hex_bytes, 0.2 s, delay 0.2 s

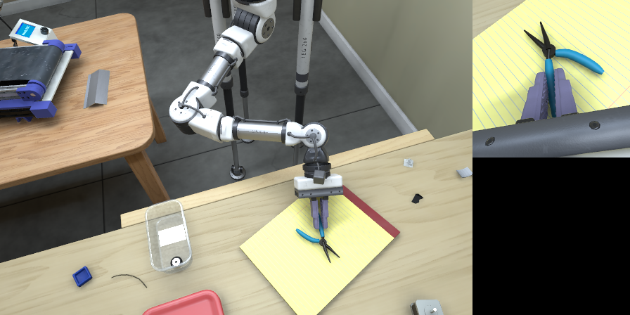R 143 803 353, 2 65 -76, -99 -7 -9, 10. Camera 828, -7 81 58, 100 9 0

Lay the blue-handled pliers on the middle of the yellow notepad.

800800800800800800C5B
